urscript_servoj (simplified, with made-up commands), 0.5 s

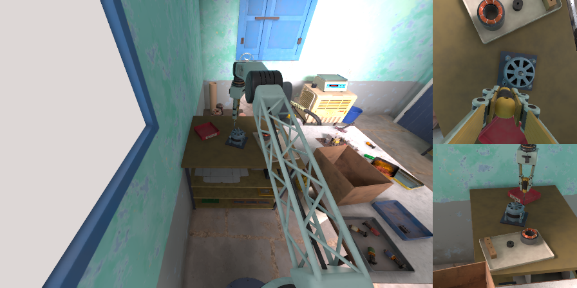R joints -4 69 33 0 77 -63, 1121 74 220, 0 0 -100, -92 40 0, 29. Torso joints 199. Base. Camera 65 211 837, 75 1 -66, 1 -100 0
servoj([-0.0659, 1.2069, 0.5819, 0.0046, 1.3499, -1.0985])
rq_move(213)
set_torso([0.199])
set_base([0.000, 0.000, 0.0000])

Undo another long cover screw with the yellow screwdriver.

servoj([-0.0664, 1.2160, 0.5653, 0.0046, 1.3628, -1.9066])
rq_move(255)
